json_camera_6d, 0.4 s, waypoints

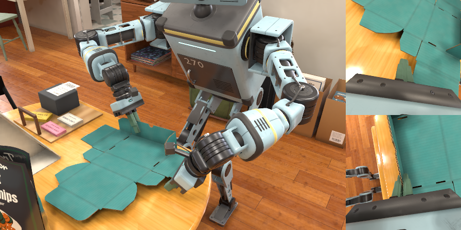R -124 50 1148, 37 91 16, -61 37 -70, 3. L -9 200 901, -53 55 64, 40 -51 76, 0. Base. Camera 690, 0 -85 -52
{"right": {"position": [-0.124, 0.050, 1.148], "rotation": [0.695, -0.162, -0.700, -0.614, 0.373, -0.696], "gripper": 0.003}, "left": {"position": [-0.009, 0.200, 0.901], "rotation": [-0.746, -0.664, -0.052, 0.399, -0.508, 0.763], "gripper": 0.000}, "base": [0.000, 0.000, 0.000]}

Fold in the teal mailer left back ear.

{"right": {"position": [-0.122, 0.057, 1.151], "rotation": [0.709, -0.123, -0.694, -0.612, 0.382, -0.693], "gripper": 0.000}, "left": {"position": [-0.045, 0.200, 0.925], "rotation": [-0.729, -0.674, -0.124, 0.342, -0.515, 0.786], "gripper": 0.000}, "base": [0.000, 0.000, 0.000]}
